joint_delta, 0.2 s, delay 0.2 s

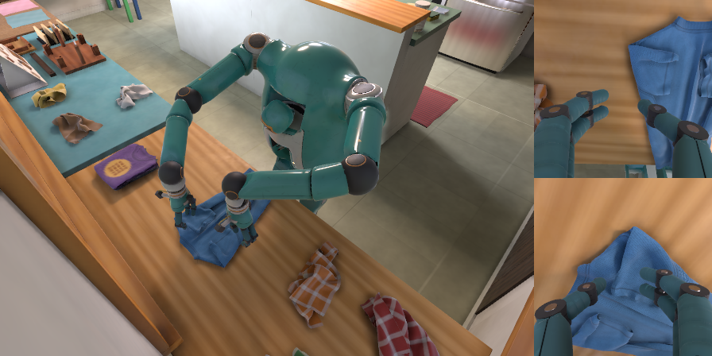R joints 82 23 -73 56 -99 81 13, 551 -45 837, -1 1 -100, -81 -58 0, 41, tips 0 -30 145, 12 29 146, -12 28 147. L joints 92 55 -89 94 -85 74 -34, 484 176 912, 0 0 -100, -1 -100 0, 36, tips 0 27 145, 12 -26 147, -12 -26 147. Torso joints 486. Base. Camera 789 613 1761, -46 -48 -74, -72 69 0

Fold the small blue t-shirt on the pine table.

R493489526482477514652501t500500500i500499500m500500500 L500501500501500500500499t500501500i500500500m500499500 B500500500
